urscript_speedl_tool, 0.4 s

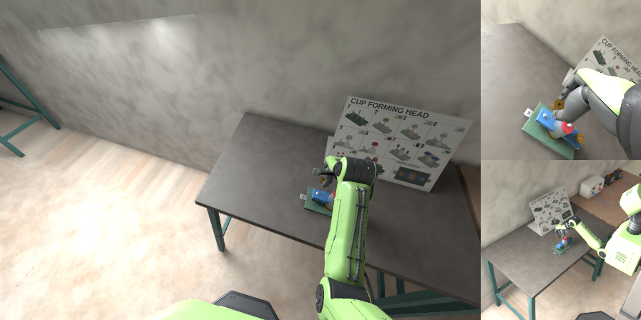R 290 600 390, 0 100 0, 28 0 96, 13, tips 15 27 124, 15 63 125, 7 46 63, -10 43 55. Base. Camera 752, 0 78 62, 100 0 0

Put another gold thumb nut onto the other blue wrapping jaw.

speedl(in_tool([-0.002, 0.000, 0.069, 0.00, 0.00, 0.00]), a=5)
rq_move(255)
set_thumb([0.000, 0.000, 0.000])
set_index([0.000, 0.000, 0.000])
set_middle([0.000, 0.000, 0.000])
set_ring([0.000, 0.000, 0.000])
set_base([0.000, 0.000, 0.000])
